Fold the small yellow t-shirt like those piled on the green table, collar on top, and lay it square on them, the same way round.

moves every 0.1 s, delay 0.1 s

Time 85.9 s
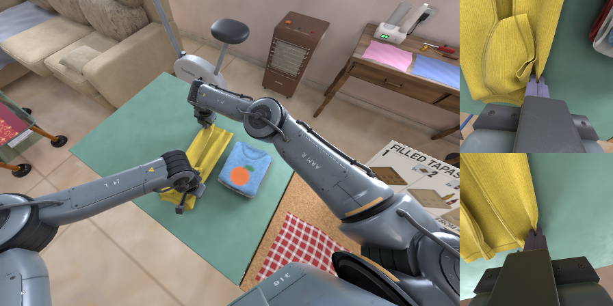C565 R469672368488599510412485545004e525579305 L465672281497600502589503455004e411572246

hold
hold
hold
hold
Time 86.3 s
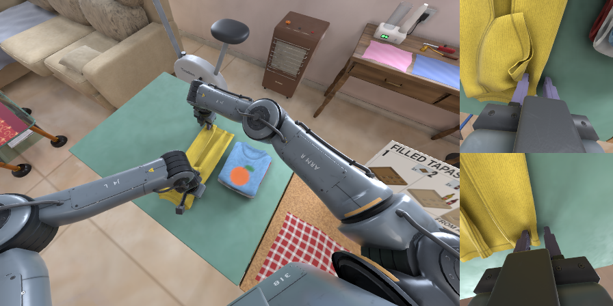C565 R469671368488599510412485545031e524579305 L465672281497600502589503455032e410572246

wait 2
R499501500
L501500500
hold
R499500500 L501500499
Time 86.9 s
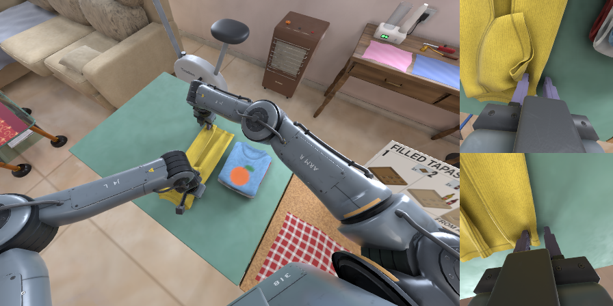C565 R469671368488599510412485545032e523580304 L465672281497600502589503456032e411572246

hold
R499500500
R499497501 L500498500
R499495501 L501495500
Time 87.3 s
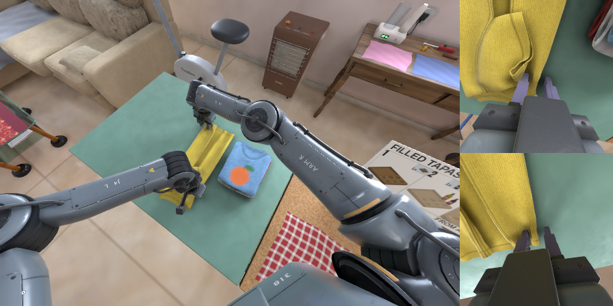C565 R469671368488599510412485545032e523580304 L466672281497600502590503456032e411572246

R499491500 L500491500
R500488500 L500488500
R500486501 L501485500
R500486500 L501485500e500484500
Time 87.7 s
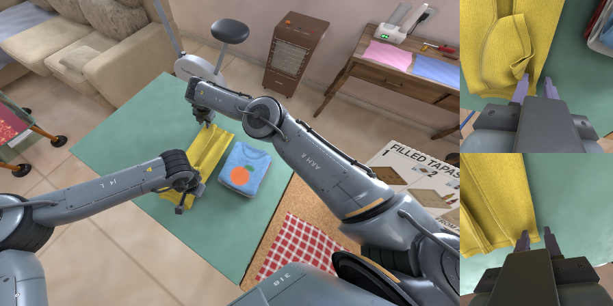C565 R468668368488599510412485545032e524577305 L466668281497600502589503455032e410570245

R500491500 L500491500e502486501
hold
hold
hold
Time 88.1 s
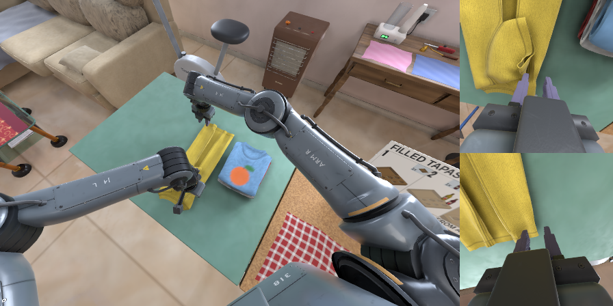C565 R468664368488599510412485545032e525574306 L466664281497600502590503456032e410565246

hold
hold
R500496499500501500500 L499497500500503500500
R500493498500502500500 L499494499500505500500
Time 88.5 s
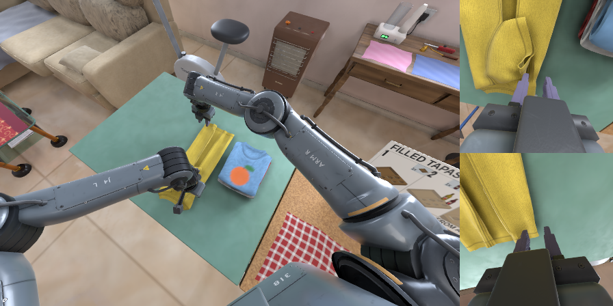C565 R468664368488599510412485545032e525574306 L466664281497600502589503455032e410565246

R500491497500503501500 L499492500500505500500
R500490495499504501500 L498491500500506500500
R501489495499505500500 L498491500500507500500
R500490493499505500500 L497491499500507500500
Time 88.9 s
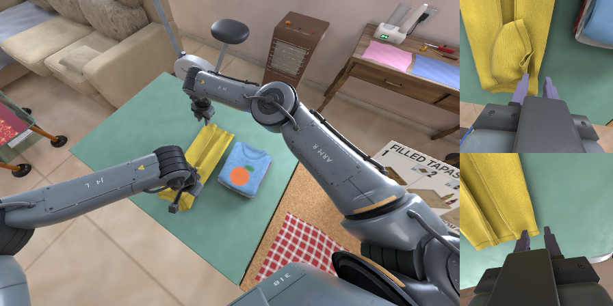C565 R469660366488599510415485550032e528570308 L465661281498600502585503447032e409563245

R501490492499505501500 L497491499500507500500e500486498
R502490491499505501503 L497491500500508501503e501484499
R502492490499505500500 L496493500499509501500e499488498
R501494488499506500500 L495495499499509500500
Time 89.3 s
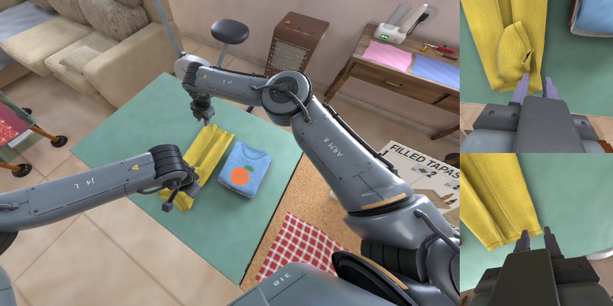C565 R469656363488599510419484556032e533566310 L464657281497600503578504437032e409558244

R502496485499509501500 L493496499500511500500
R503498483498512501500 L493498500500513499500
R505499480498514501500 L491499500499514499500
R506499476498514501500 L487498500499515499500
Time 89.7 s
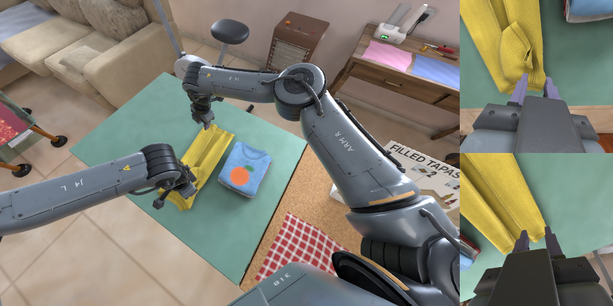C565 R470654356488599510429485569035e538564313 L461656280499600502565503424035e407556242

R508499472497514501500 L485498501500515499500
R509499469497515501500 L484499501500515500500
R510499466497515501500 L482499501500516500500
R509499464497515501503 L480499501500516499500
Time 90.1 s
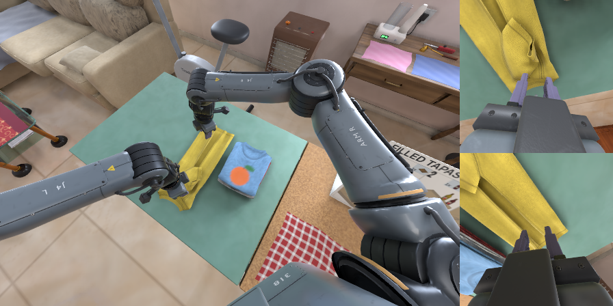C565 R474653343489599509447486584035e548564316 L454655281500600502545502411035e403554238

R508499462497516501500 L478499500500516499500e489493487
R507500462497516501500 L478499501499516499500
R506500462497516501500e504495500 L479499502499516499500
R504500463497515500500e501491500 L478499501500516499500
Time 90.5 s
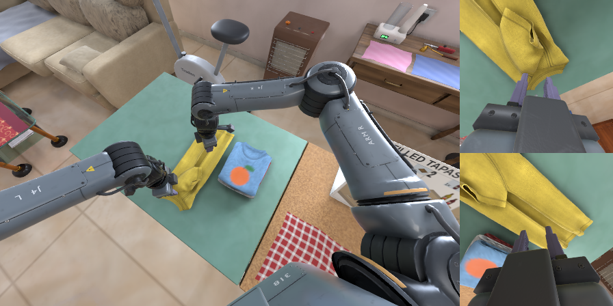C565 R477653326489599508469489594038e555566318 L444655281502600501521500402035e399552233

R500499464497515501500e497494499 L478499501500516500500
R497500465497516501500e492493498 L479500501500516500503
R495501468497515500500e487495497 L482500501500516499500
R492500470498513500500e486498497 L483499501500516499500
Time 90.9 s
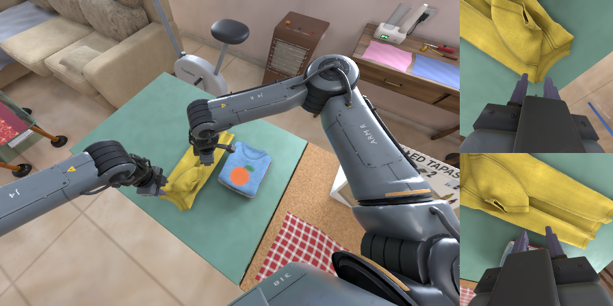C565 R477653310490599507493492599038e554563317 L435654282503600500496500400035e396550229

R490500471498511501500e483494495 L485499501500515500500
R489501472498511501500e481492494 L487500501499514500500
R490501472498511500500 L490500501499514499500
R489501472498510500500 L492500501500514499500
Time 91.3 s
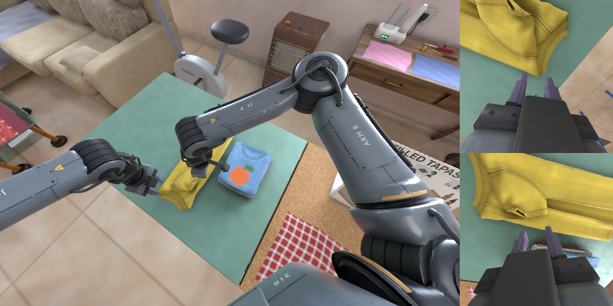C565 R473653297490599506511495599038e546560315 L429654282504600498473500404038e394549226

R488502473499509500500 L495499500500513499500
R488502474499509500500e479499492 L497500500500512500500
R488502475499509501500e480492491 L499501500500507500500
R488502476499509501500e481495491
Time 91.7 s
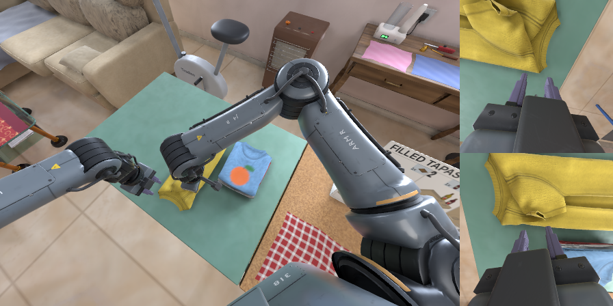C565 R467654285490599506525497597038e537561312 L427654282505600498455500411038e394548226

R488502477499508500500e481502491 L501501499
R488501478499507500500e482504491 L501501499
R489502479499507500500e483504491 L501502500
R490502481499506500500 L501502500
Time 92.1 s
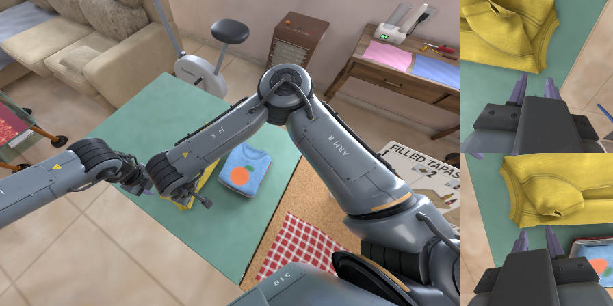C565 R462655275491599506537498593038e528561307 L427655282505600497455500411038e395548226

R490501484499505501500 L501502499
R491501486499505501500 L502501499
R495501491
R498500497500501500500
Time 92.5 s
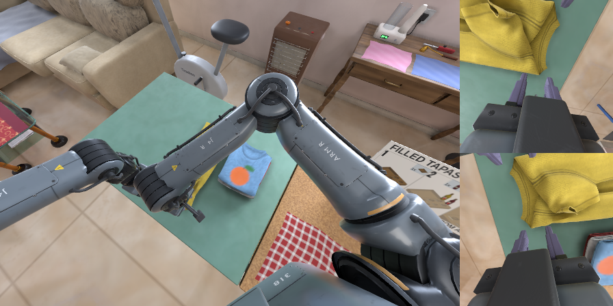C565 R458656268490599505545500590038e522563304 L428655282505600497455500411038e395548226

hold
hold
R500504501 L500504500
R501508501 L499508500
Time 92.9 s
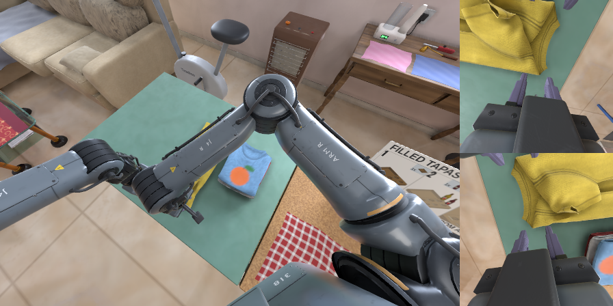C565 R458656268490599505545500589038e521563303 L428655282505600497455500411038e395548226

R501511500499500499500 L500511501
R501512500 L500513501
R501514501 L500514501501501501500
R501515501500500499500 L499515501
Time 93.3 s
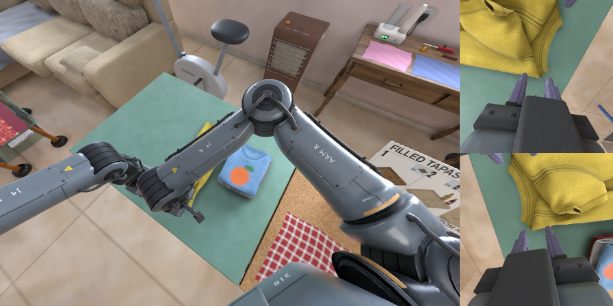C565 R458661268491600504545500589038e521566303 L427661282505600498455500411038e395551228

R501515501499500499500 L500515501
R501515500499500499500 L499515501
R501514501 L499514501
R500512500e497505498 L500513501
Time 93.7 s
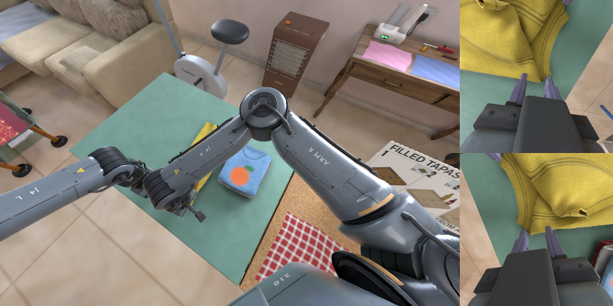C565 R459668268493600503545500589038e520570303 L427668283504600498454500411038e395555230

R501511500500500499500e499503498 L500511500500500501500e499510501
R501509501e499504499 L500509500e498512500
hold
R500501500 L500501501
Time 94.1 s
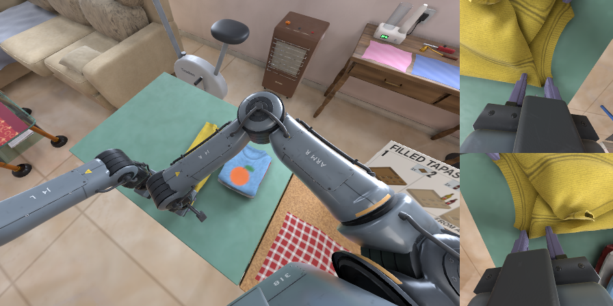C565 R459672269494600503545500589038e520573302 L427672283503600498454500411038e395560231

hold
hold
hold
R500501500 L500502499
R499503500 L500503500
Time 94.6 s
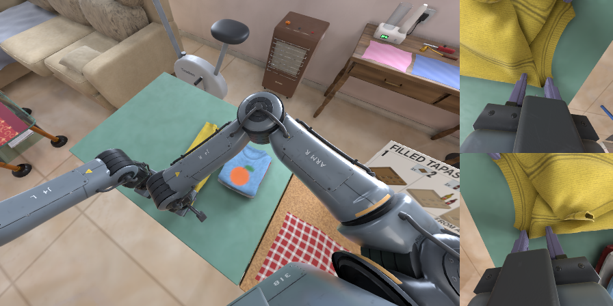C565 R459672269494600503545500589038e519573302 L427672283503600498454500411038e395560231

L500504500
R500503500 L500504500500500500497
L500504499500500500490
L500505499500500500490
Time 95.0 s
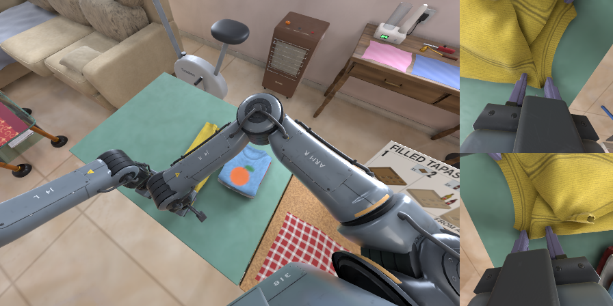C565 R459673269494600503545500589037e519573302 L427673283503600499454500411038e395561231

R500502500 L500504499500499500490
R500502500499500500500
R501502499 L500504497499500501509
hold
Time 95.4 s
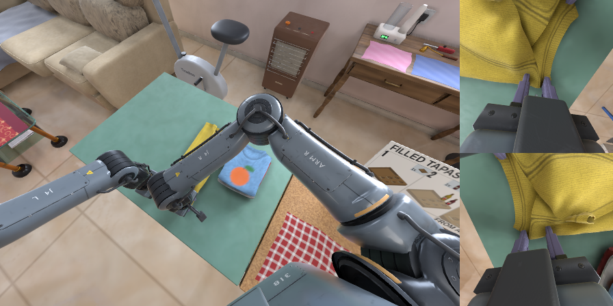C565 R459673269494600503545500589037e519574302 L427673283504600500455501411029e395562230

R501503500
R500503500500500500493 L499504497499500500504
hold
hold
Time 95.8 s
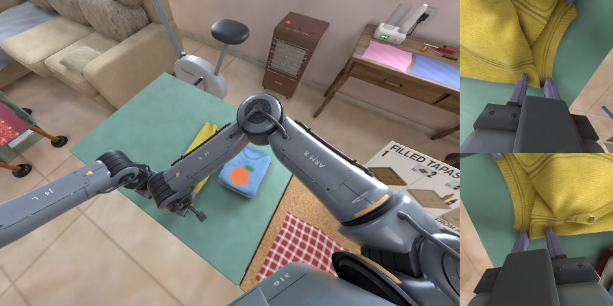C565 R459673269494600503545500589038e519574302 L427673283503600500454501411037e395561230

R501503500499500500504
hold
L500504497
R501503498500500500494 L500504497499500500493
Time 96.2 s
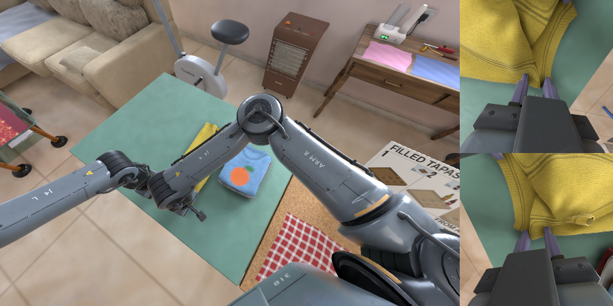C565 R459673269494600503545500589032e519574302 L427673283503600500454501411033e395561230

hold
hold
hold
hold
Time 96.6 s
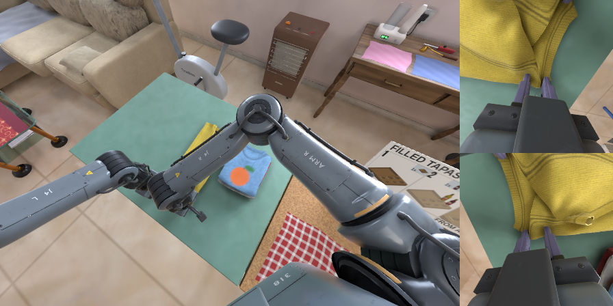C565 R459673269494600504545499589026e519574302 L427673284504600500454502411026e395562230

hold
R500504498499500500494 L500505496498500501494
hold
hold
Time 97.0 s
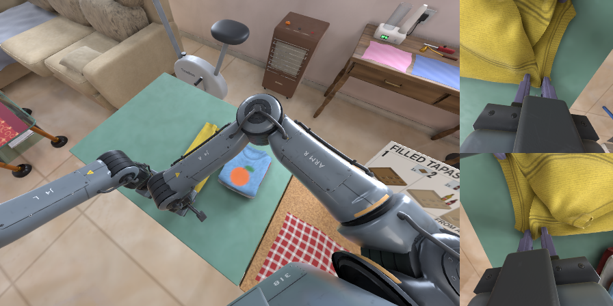C565 R459673269494600504545499589021e519574302 L427673284503600500454501411026e395562230

L499504496
hold
R500503497
R500503497499500500494 L500504496499500500494
